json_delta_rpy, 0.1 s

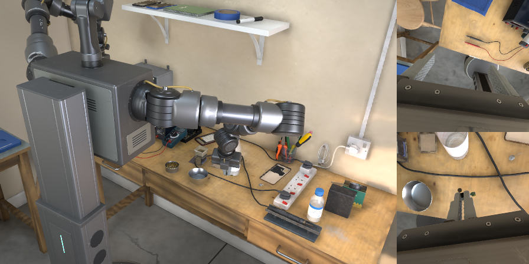R 406 -328 87, 36 9 -93, 24 -97 0, 6. L 479 414 319, 0 0 -100, 0 -100 0, 110. Base. Camera -728 -837 950, 76 44 -48, 51 -86 3

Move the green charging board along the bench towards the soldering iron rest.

{"right": {"position": {"x": -5.0, "y": -22.0, "z": -0.5}, "rotation": {"roll": 0.0, "pitch": 0.0, "yaw": -0.3}, "grip": 0.05}}
